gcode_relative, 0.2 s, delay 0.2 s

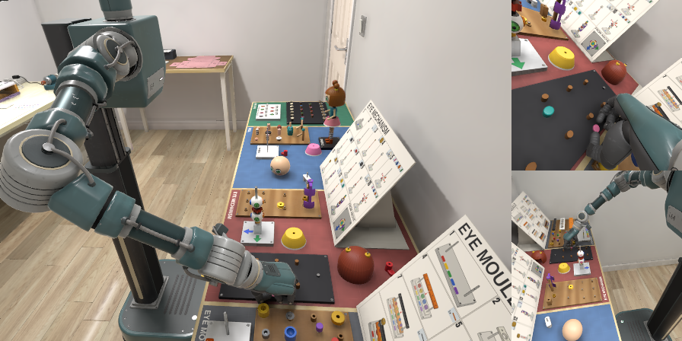R 461 -406 -4, 3 6 -100, 91 41 5, 8, tips 17 31 106, 18 63 108, 7 44 74, -10 40 66, -21 39 59. Base. Camera 473 -872 615, -8 85 -52, 100 8 -4

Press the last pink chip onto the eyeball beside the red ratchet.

G91 G1 X0.0 Y0.0 Z0.0 A0.0 B0.0 C0.0 S2.5
M100 (thumb) 0.1 3.8 0.3
M100 (index) 0.0 -4.2 0.5
